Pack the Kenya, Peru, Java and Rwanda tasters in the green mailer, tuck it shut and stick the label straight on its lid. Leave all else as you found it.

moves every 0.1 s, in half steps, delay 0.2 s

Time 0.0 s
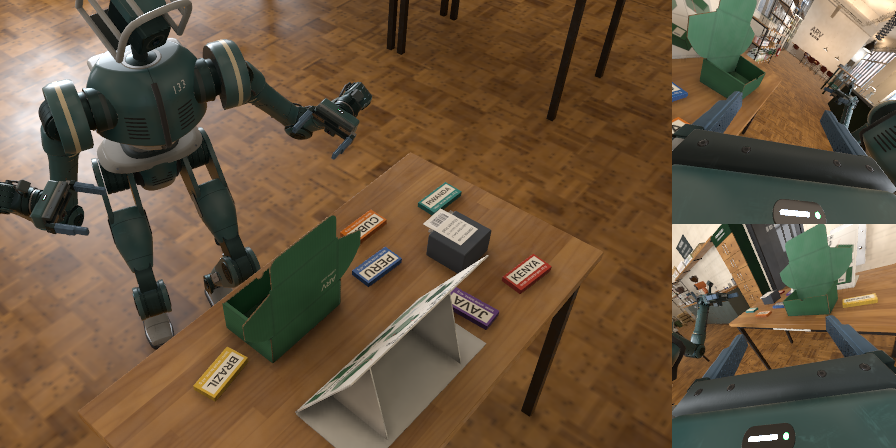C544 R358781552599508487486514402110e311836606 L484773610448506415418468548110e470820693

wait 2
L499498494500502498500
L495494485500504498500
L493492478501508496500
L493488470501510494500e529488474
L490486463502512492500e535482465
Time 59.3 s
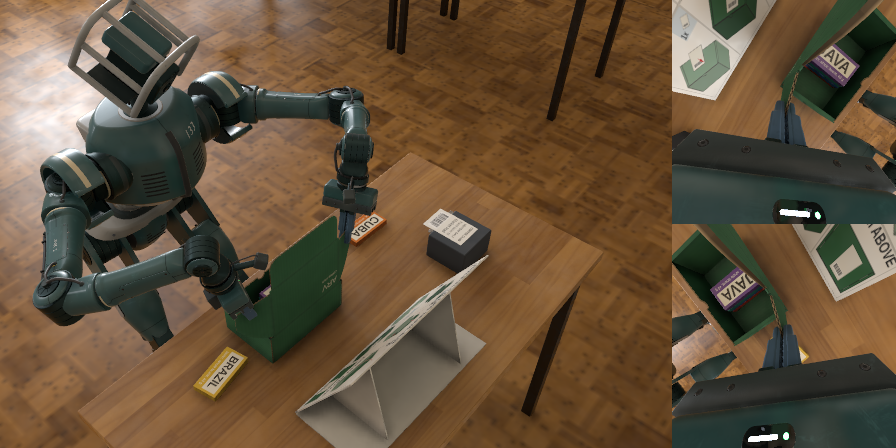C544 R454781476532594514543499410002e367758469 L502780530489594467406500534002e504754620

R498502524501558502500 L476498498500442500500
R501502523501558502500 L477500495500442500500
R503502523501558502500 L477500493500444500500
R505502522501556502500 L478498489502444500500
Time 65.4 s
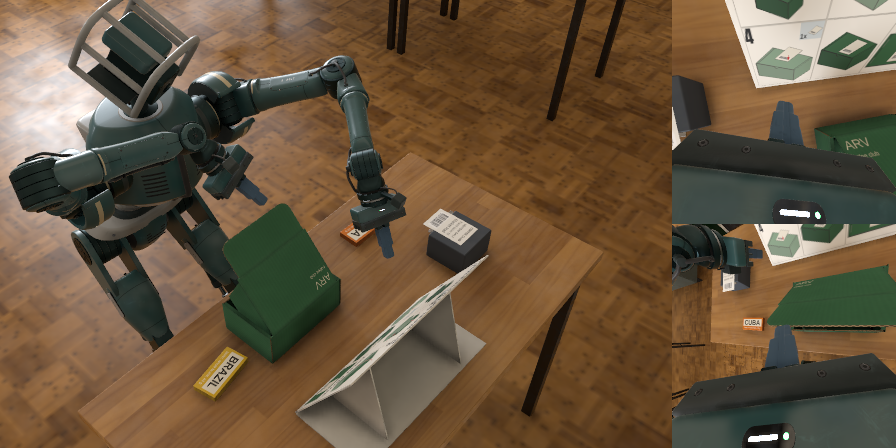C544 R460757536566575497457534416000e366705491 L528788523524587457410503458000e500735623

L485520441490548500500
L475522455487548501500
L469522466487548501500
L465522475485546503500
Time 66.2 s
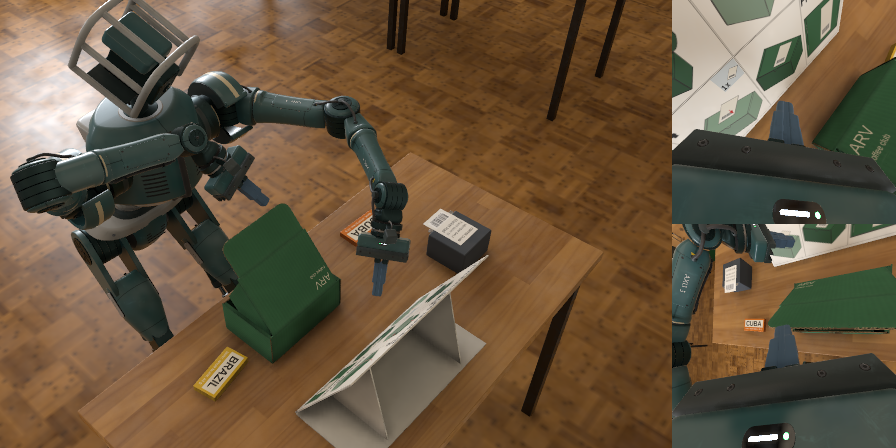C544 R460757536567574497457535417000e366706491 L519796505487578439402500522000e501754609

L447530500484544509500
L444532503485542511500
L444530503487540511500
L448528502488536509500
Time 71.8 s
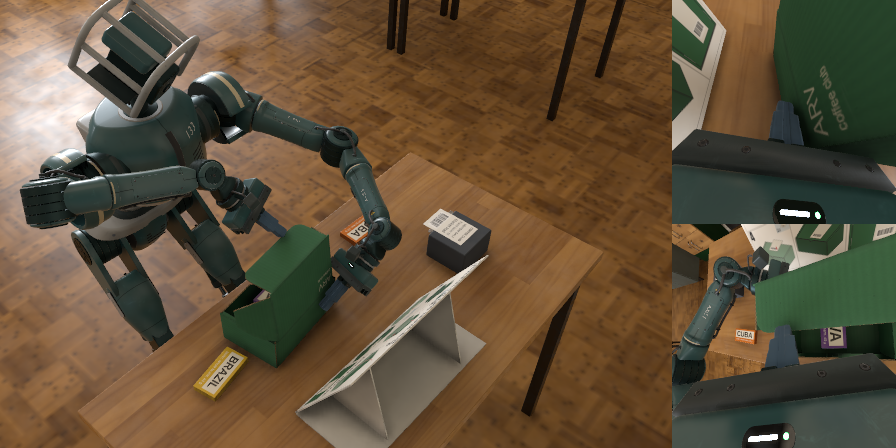C544 R470768520567574499460535415000e369712486 L490811508436557450438500579000e499774606

R488556509
R492558506
R497556503
R502548500e519516496
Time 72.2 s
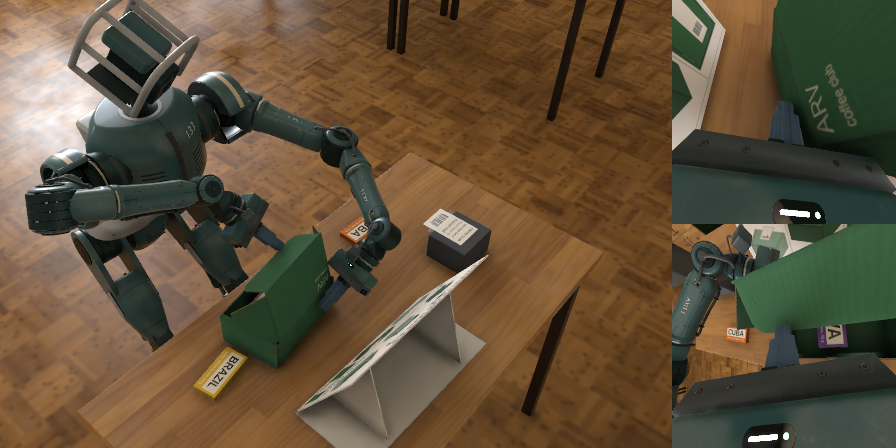C544 R467779522567574499460535415000e371714485 L490811508436557450438500579000e499774606

R504542499e517514498
R507534496501500502500e515516495
R508526494503500503500e512514494
R503524497503500503500
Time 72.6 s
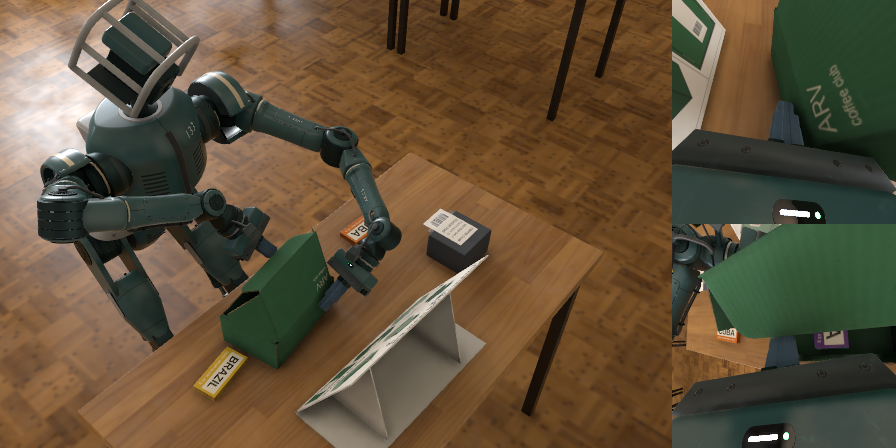C544 R468789522567574499460535415000e374718483 L490811508436558450438500579000e499774606

R498524501503500503500
R495528505503500505500
R492530508504500507500
R490528508504500507500
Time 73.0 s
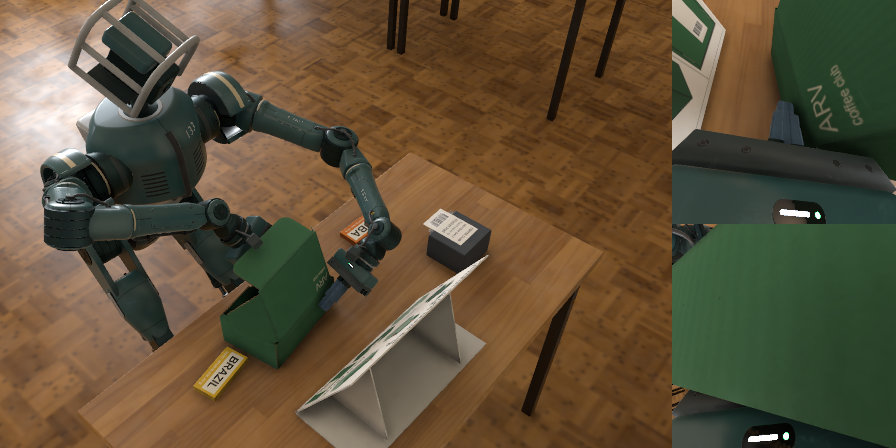C544 R468794521565576501459536416000e377721482 L490811508436558450438500579000e499774606

R490524506
R492520506501500502500
R492514506
R490504508e500498502
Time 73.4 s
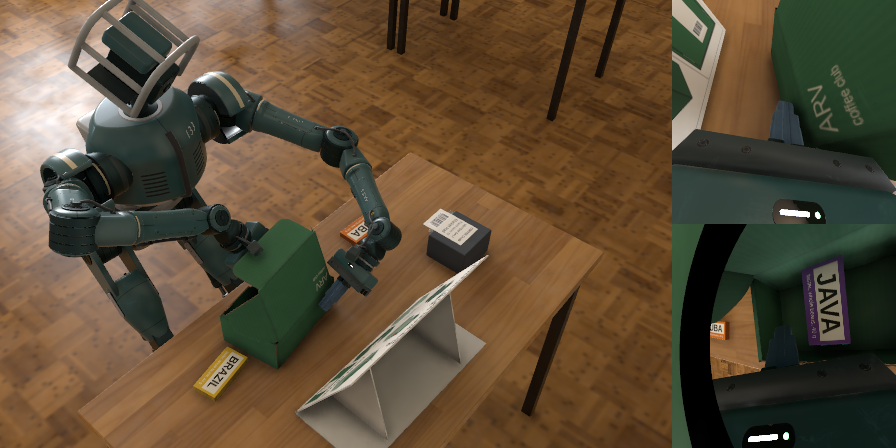C544 R467800523562578503458536417000e379724481 L490811508436558450438500579000e499774606

R488496509e495492503
R485484513e491486504
R485470513e485480505
R492454506e480470508
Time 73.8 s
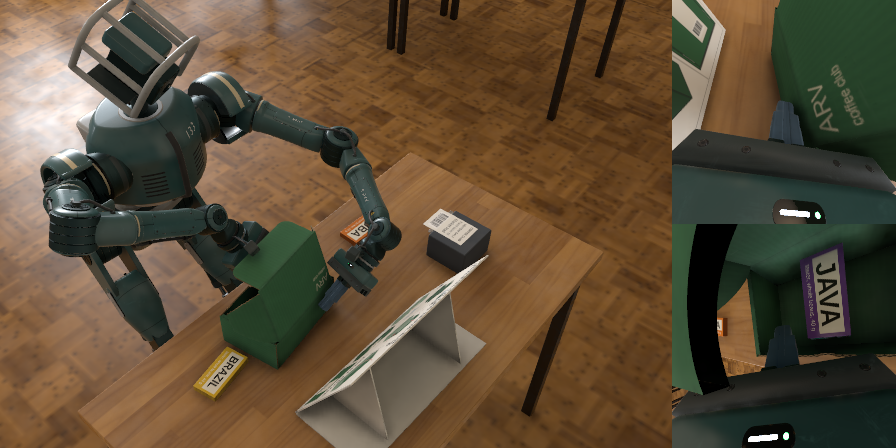C544 R464801525561579503457536417000e379724481 L490811508436558450438500579000e499774606

R506440493498500501500e476464513
R537424455490506506500
R560416426485512513500
R544444444489508510500
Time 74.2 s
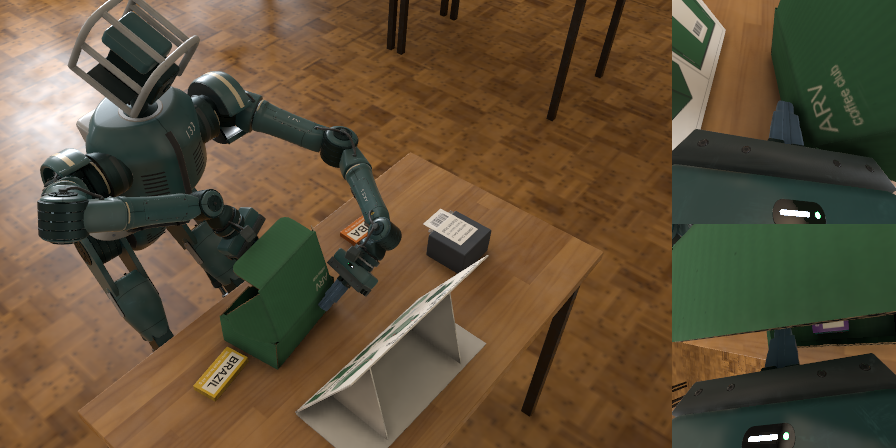C544 R463792526561579503457536417000e375718483 L490811508436558450438500579000e499774606

R515482481
R501500496
hold
hold
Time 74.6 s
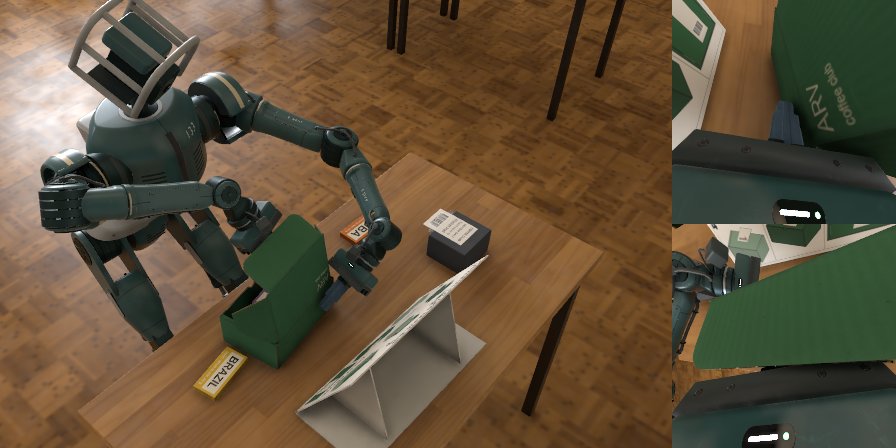C544 R471780515557582494451527417000e376715486 L490811508435558450438500579000e499774606

hold
R490504506 L506498499
R478506513500500502500 L514496501
R463508520 L520492501
R447510525 L522492501
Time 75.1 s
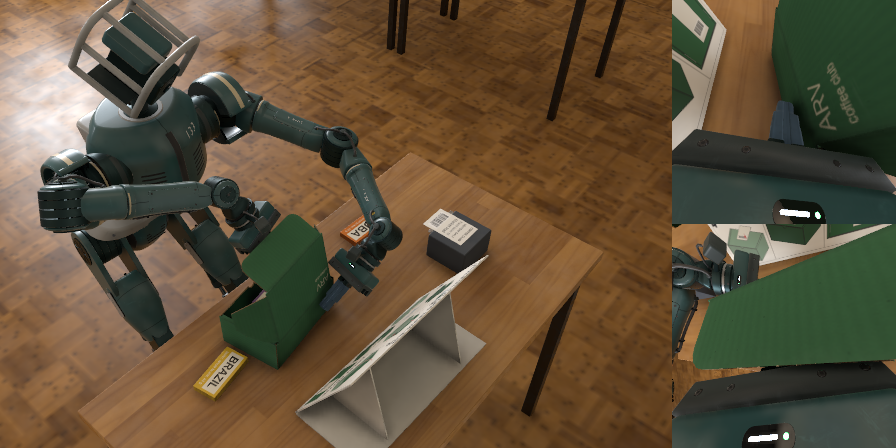C544 R470781516557582494451527417000e375715486 L491811508435557450438500579000e499774606

R433508525e461480501 L521490509505490495500
R426502520 L522488520511480488500
R430496500501498504500 L528484529518472484500
R438492477502494509500 L530480532521466482500
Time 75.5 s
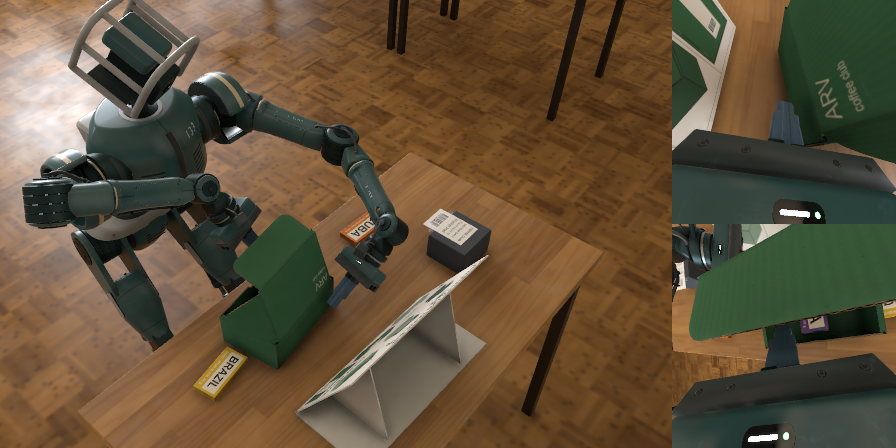C544 R457782521556582494451527417000e369712486 L495809509440561448435499576000e500773606

R436478458501488513500 L531474534523462483500
R434462450501484513500 L530470540522460485500
R435452442501484513500 L526464547519458488500
R444446434498482510500e415534486 L520458556518456492500
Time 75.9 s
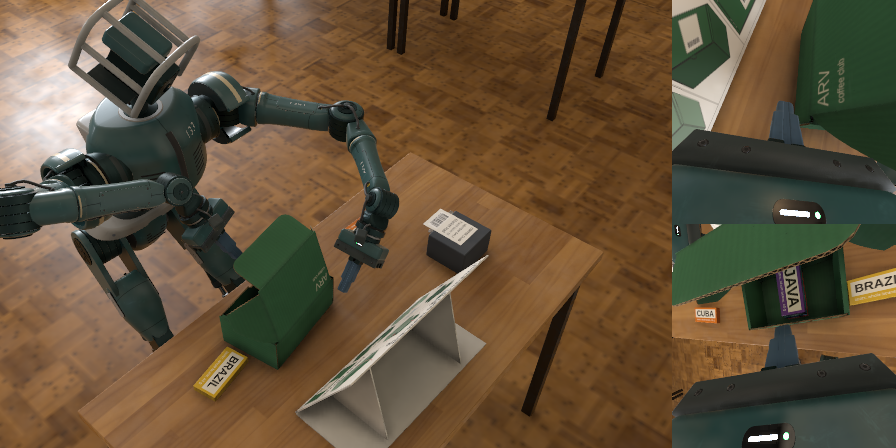C544 R445780517552585497453525415000e354714482 L501805515459574446419499559000e504763618

R456446426496478507500e430534492 L507452567513454495500
R464452416493476503500e446536494 L493448576507454497500
R482470410492472498500 L476452577494458501500
R500488403491470494500 L463456570483464502500
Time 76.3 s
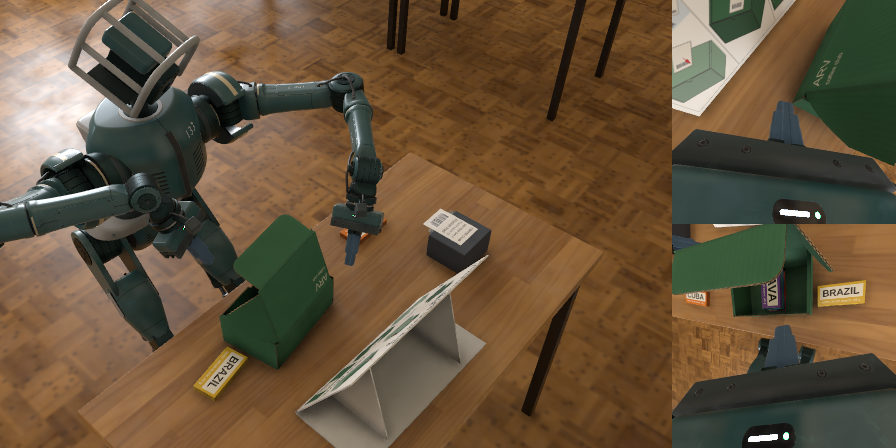C544 R431768501546589504466521408000e335722478 L505795530486583446403500525000e504751632

R518512406490468489500 L461468544479474503500
R532532413490466483500 L461476516475482502500e484500552
R546552424488464479500 L467486492477488503500
R553560440489464475500 L475494482482494500500
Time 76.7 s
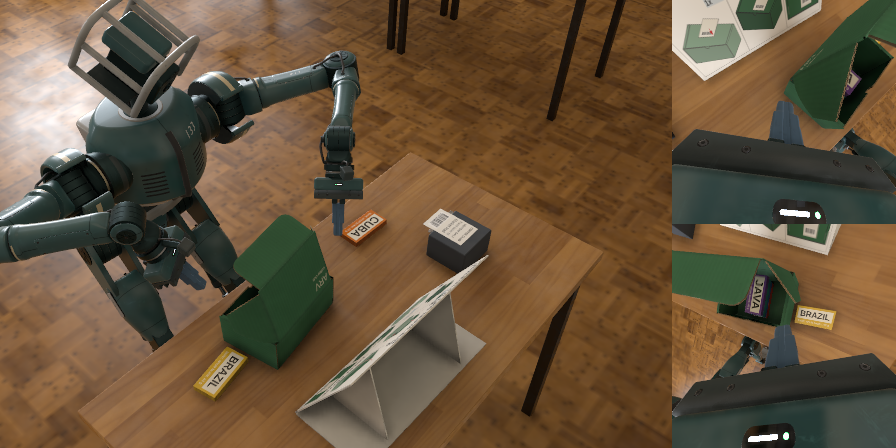C544 R430766483549587508486517402000e330731476 L499787542499577436400500502000e501748652

R557560458492464473500e524534483 L487498485490498500500
R553554475494466474500
R543540493494470474500
R534526506495476476500
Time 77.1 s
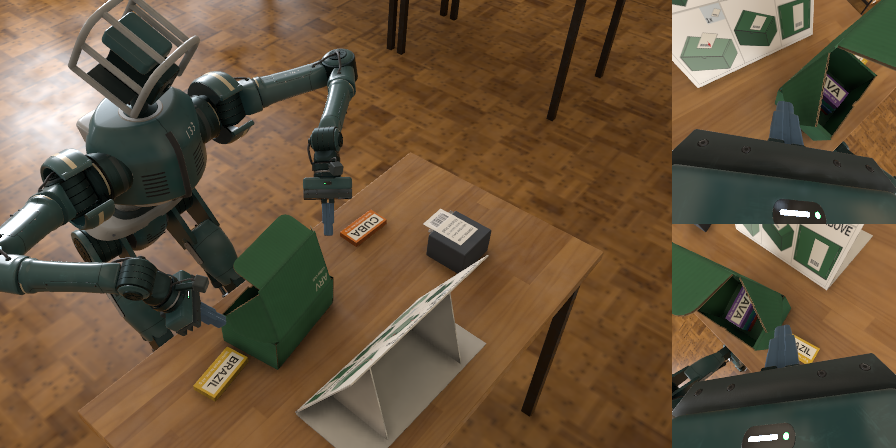C544 R442780468561577518518508402000e334739472 L493785539503567426400500496000e500748655

R524512514498480481500
R516504518499484487500
R509500512500492492500
hold
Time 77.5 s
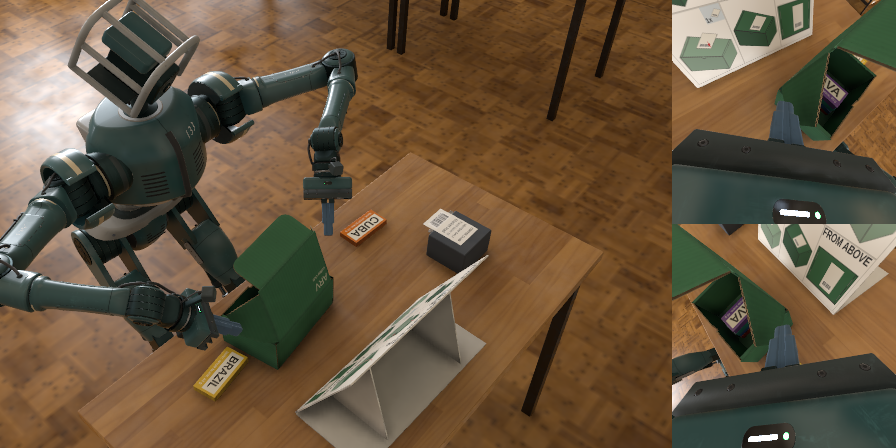C544 R448785469568569526534502406000e338746470 L493785539503567426400500496000e500748655

R500500500500500500500
hold
R501500502 L498500500
R502506511 L488500497500498500500
R501512521500498500500 L476502497
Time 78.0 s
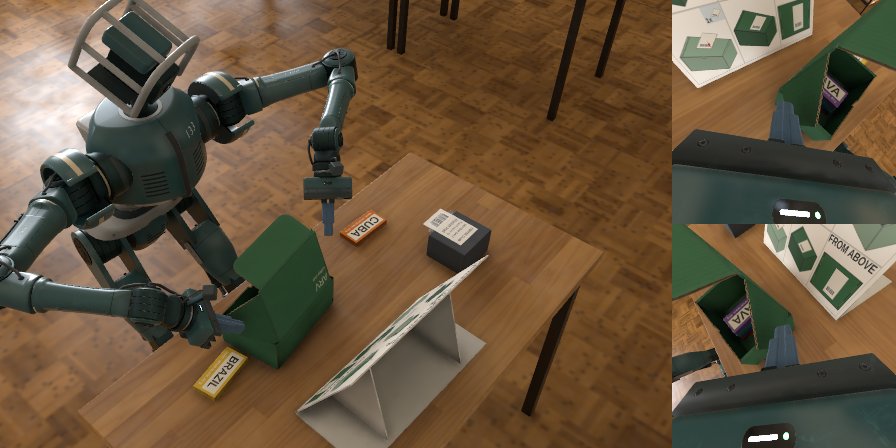C544 R449785471569567528538500407000e338747469 L493785539503567426400500496000e500748655

R493518523 L469510499
R486520524 L470516503
R490516526 L472514498
R497510532 L474510490
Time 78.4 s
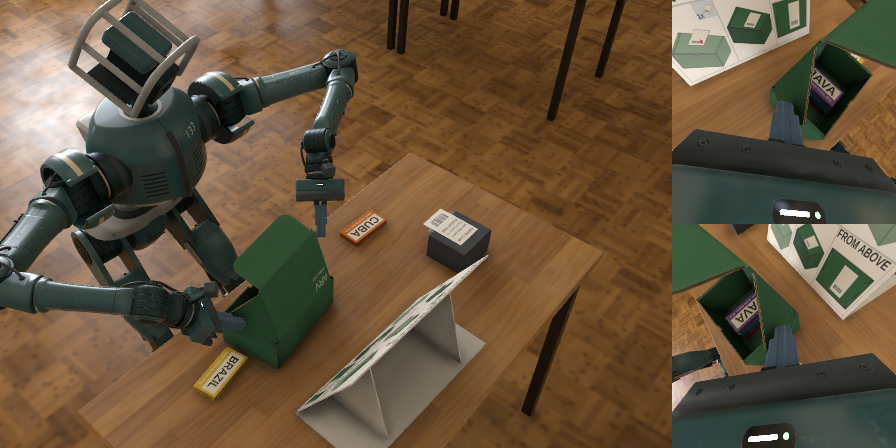C544 R449787474569567529539500408000e338747469 L489786539503567426400500495000e500748654

R505508532 L473506482
R509504531 L474504478
R512502529 L479504475
R512502527e516488500 L483504477
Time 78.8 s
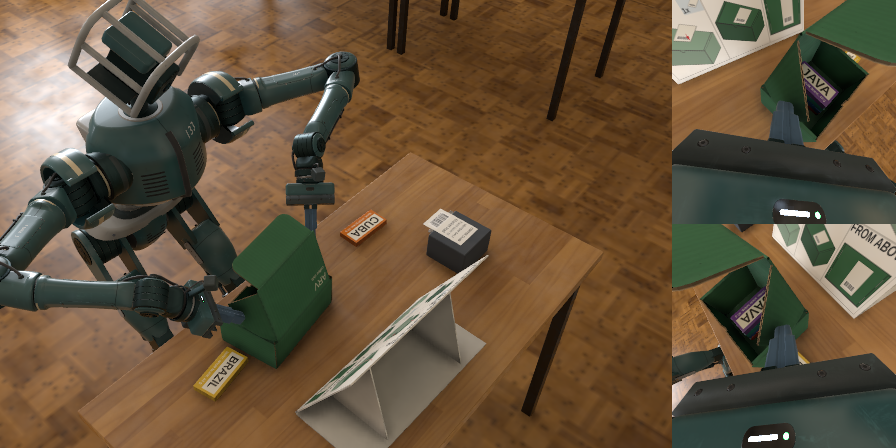C544 R449789481569567529538500408000e336747470 L483788537504567426400500495000e501748651

R504506519e504490501 L486506489
R493514511 L488512499
R488522507 L486522507
R486528507 L485528511
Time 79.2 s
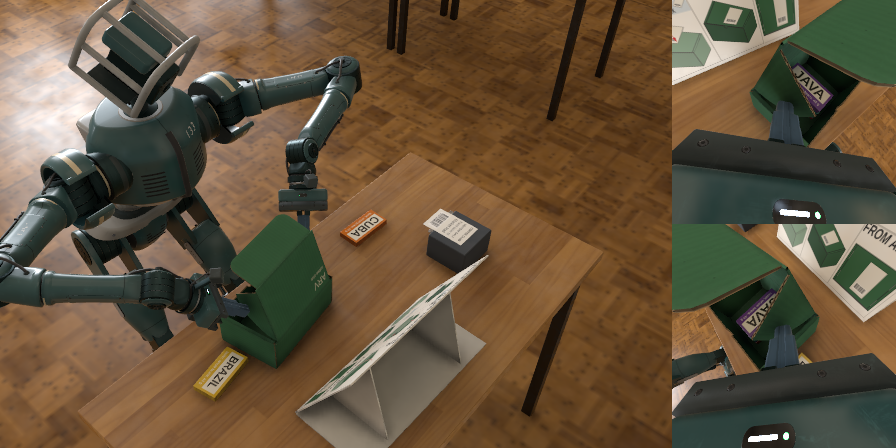C544 R450791486569567529539500408000e338745469 L479789533504567426400500495000e502748645

R486532507 L485532511e501510504
R486534507 L488534509e501512502
R489530504 L490530508e501514502
R491526502 L494526507e503512507
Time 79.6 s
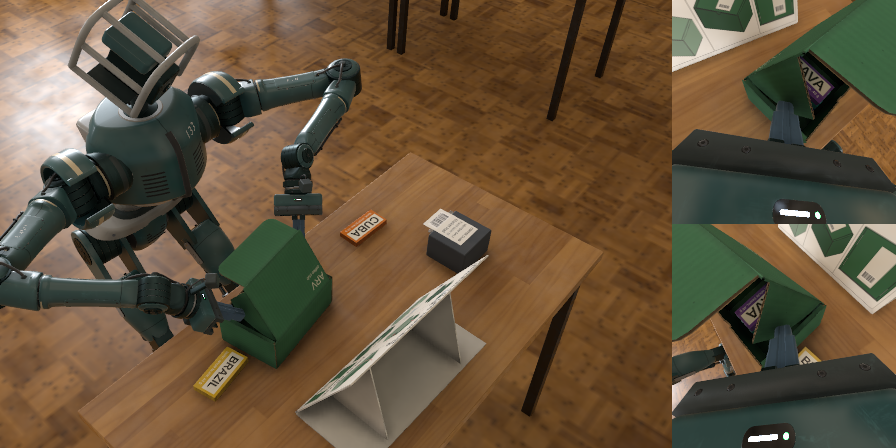C544 R447797487569567529539500408000e336748470 L477795535504567426400500495000e503750646

R496516499 L499516506
R497506497 L503506505
R496500493 L504500507
R494498490 L506500510
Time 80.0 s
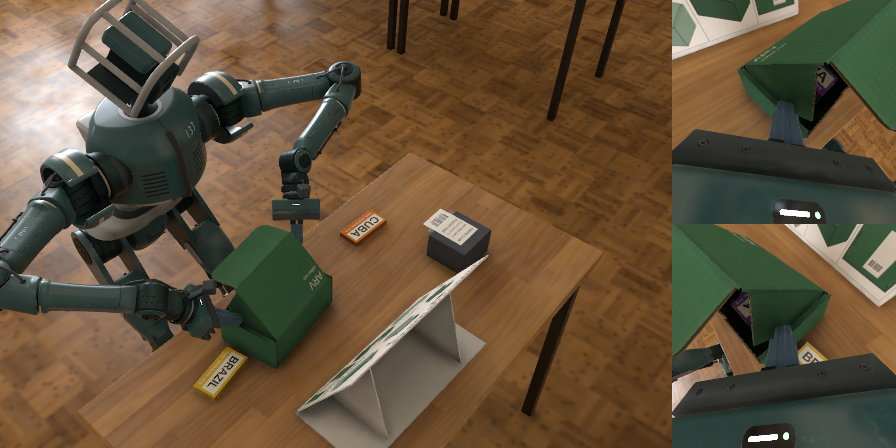C544 R445801488569567529539500408000e334749470 L476799537504567426400500495000e503752646

R496500491 L504500507
R499500496
hold
hold
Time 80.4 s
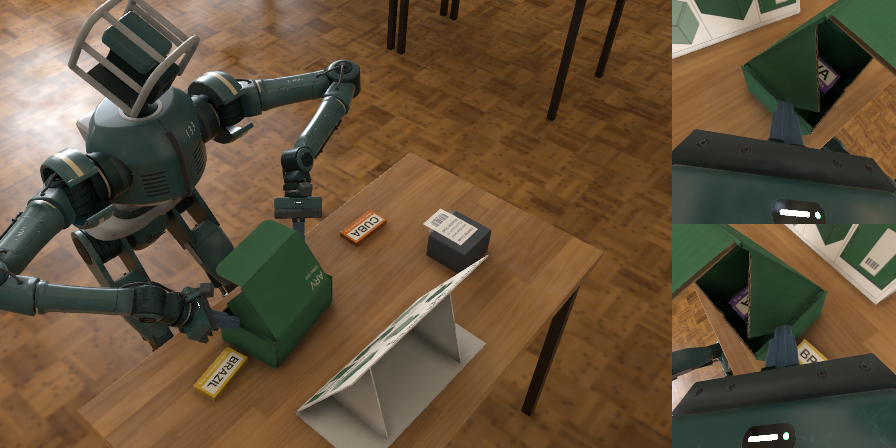C544 R444801486568567529539500408000e333750470 L477800539504567426400500495000e502753649

R496500493 L504498507
R491500486 L509498514
R487500476 L515500522
R484496472501502502500 L520500527
R482482473502510509500 L536500523509502496500
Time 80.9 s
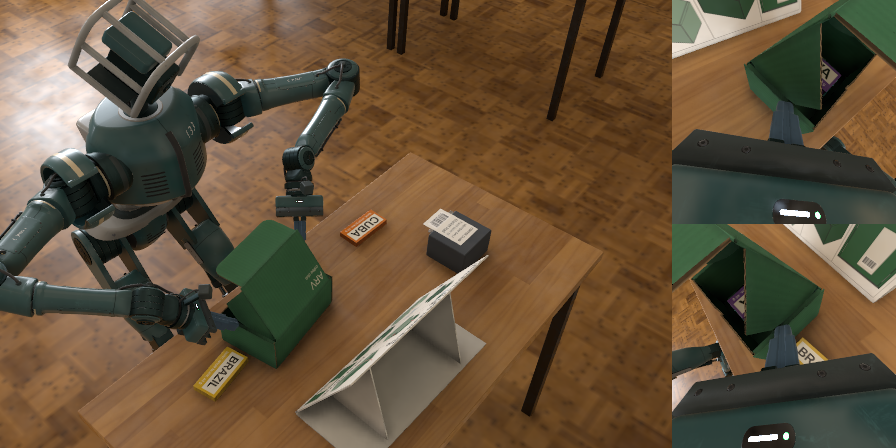C544 R443801484569567529539500408000e332751470 L478799540504567426400500495000e502753651

R484460482504518517500 L548500513523506491500
R482440496508524527500 L561494496532510487500
R482424506511530531500 L567486477536514486500e511452435
R481414518511532531500e512438511 L564480455538520488500
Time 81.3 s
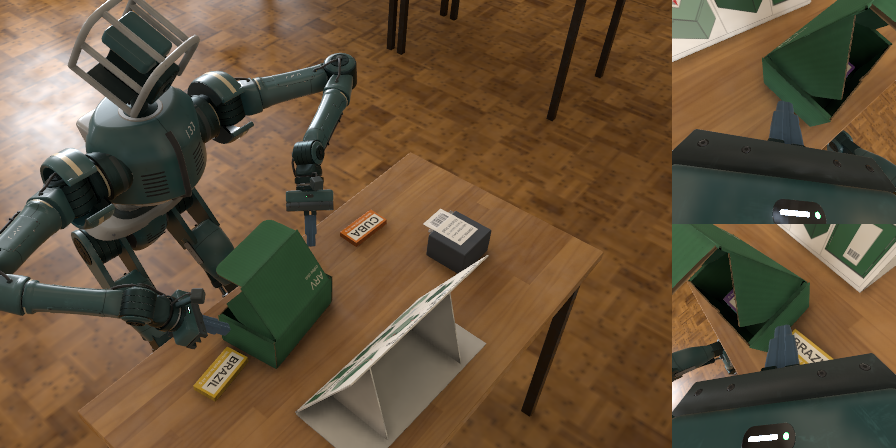C544 R439797479566571526532504405000e329749471 L485799545505573431400504497000e500751655

R483410529514532530500e518436512 L554482436532526493500
R492410543515532526500 L539498421518532502500
R502418554514532520500 L526516414506536512500
R519430568514532511500 L513528417492538517500
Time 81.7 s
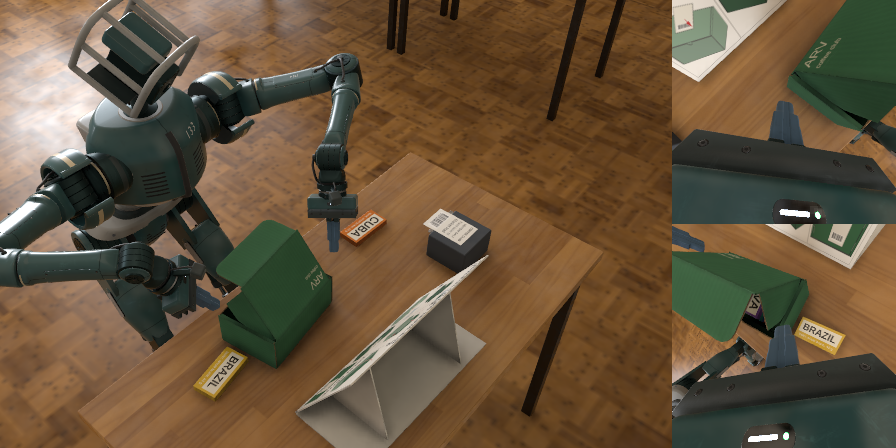C544 R436778483554582519507518402000e331737473 L498795535502588452402510514000e502742637

R533446578514532503500 L501536426483536519500
R547466581511530496500e541446520 L496540439477532519500
R557482583511528488500e546446523 L490540446473528520500
R560500578508522483500e546454523 L485536458473524520500
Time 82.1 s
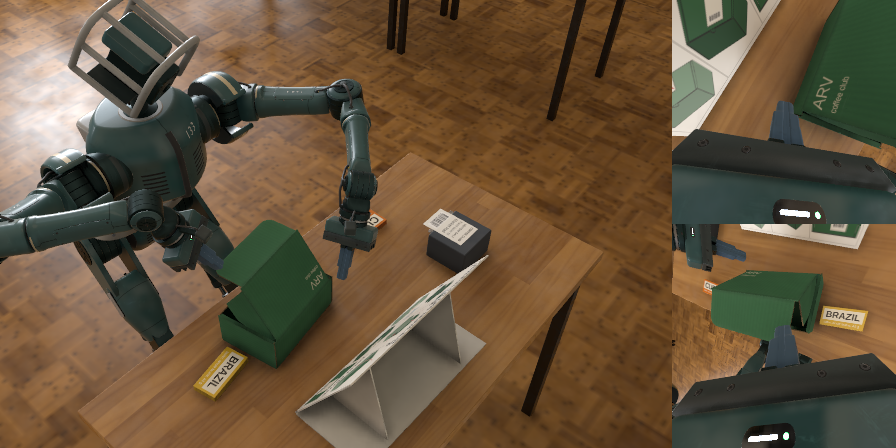C544 R439763497551584516482529406000e338725476 L500800518478585452409500541000e503751619

R556510570504516482500 L481532465473522518500
R548520560500510484500 L481526475474518515500
R538522550497504487500 L481520483479514512500
R524524538496498493500 L479514491482512508500
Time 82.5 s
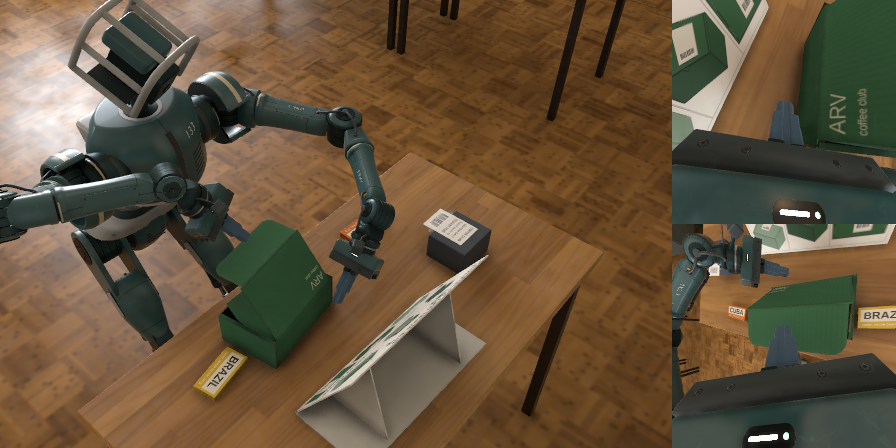C544 R451761512560579511470535411000e349715481 L498807509458572445418496557000e502766612

R511526525497496497500 L480508497487510505500
R503518513 L481502504493506503500
L479502510
R500500500 L483500510
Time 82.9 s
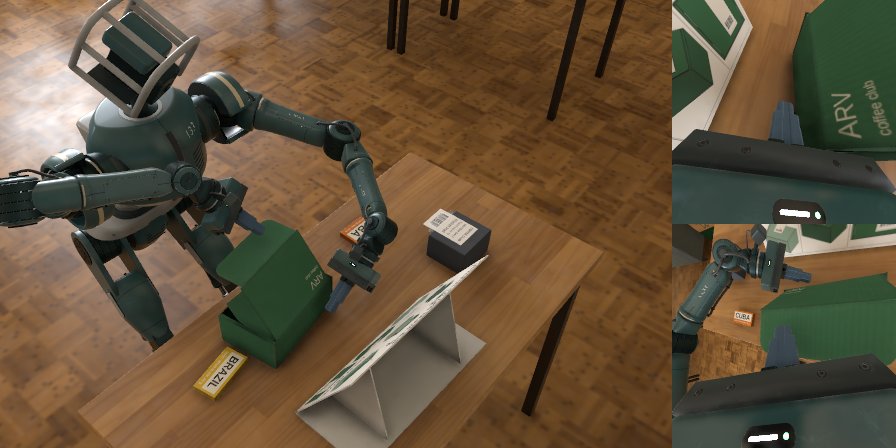C544 R458766523566574508471535411000e357710485 L493811506446558439425499566000e501773611

L490500508500500500500
L495500503
hold
hold
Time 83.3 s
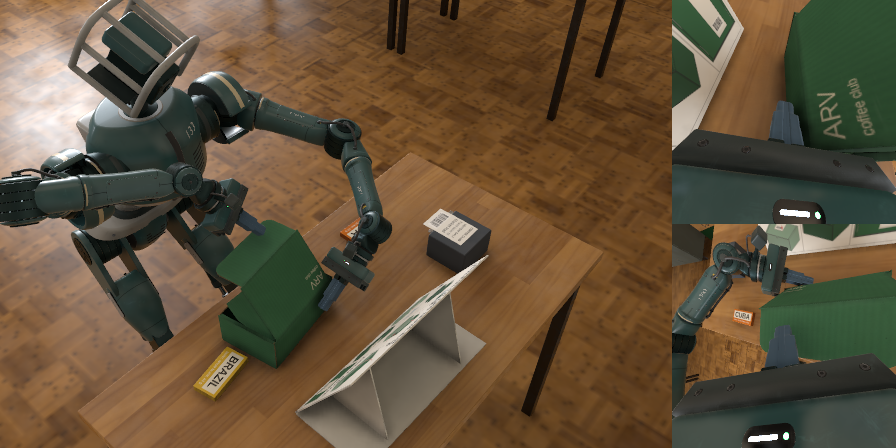C544 R458767523566574508472535411000e357710485 L490811508445557439426500567000e501774614

hold
R500516508
R499532514498502500500
R494540515
